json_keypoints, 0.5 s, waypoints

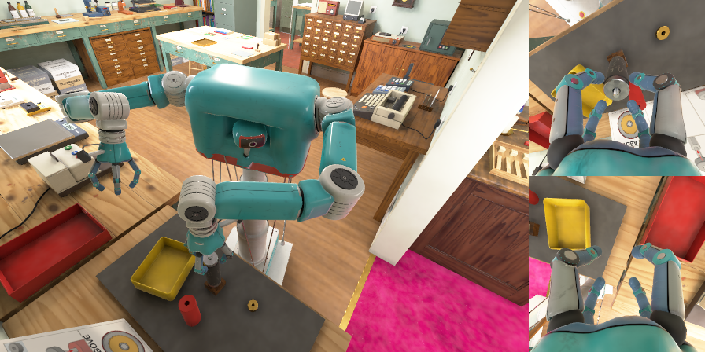R 415 -259 1104, 36 3 -93, -62 -74 -26, 58, tips 0 -36 123, 35 0 123, 0 35 123, -35 0 123. L 494 57 1037, -2 -1 -100, -6 100 -1, 50, tips 0 32 122, 32 0 123, 0 -31 123, -31 0 123. Base. Camera 763 259 1595, -72 -20 -67, -31 95 5
{"right": {"points": [371.6, -262.5, 1215.6, 439.7, -230.8, 1114.2, 391.1, -288.1, 1093.6], "thumb": [0.0, -35.9, 123.4], "index": [35.4, 0.0, 123.1], "middle": [0.0, 35.4, 123.1], "ring": [-35.4, 0.0, 123.1]}, "left": {"points": [495.7, 58.7, 1156.7, 491.3, 92.1, 1036.4, 495.7, 22.5, 1037.1], "thumb": [0.0, 31.8, 122.4], "index": [31.5, 0.0, 122.8], "middle": [0.0, -31.3, 122.7], "ring": [-31.4, 0.0, 122.8]}, "base": [0.0, 0.0, 0.000]}

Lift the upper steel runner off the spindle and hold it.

{"right": {"points": [371.7, -262.7, 1215.3, 439.7, -230.9, 1113.9, 391.1, -288.2, 1093.3], "thumb": [0.0, -36.1, 123.4], "index": [35.5, 0.0, 123.5], "middle": [0.0, 35.5, 123.5], "ring": [-35.5, 0.0, 123.5]}, "left": {"points": [495.5, 59.0, 1148.1, 491.5, 88.8, 1027.7, 495.4, 25.9, 1028.5], "thumb": [0.0, 29.0, 122.4], "index": [27.5, 0.0, 122.8], "middle": [0.0, -27.3, 122.7], "ring": [-27.4, 0.0, 122.8]}}
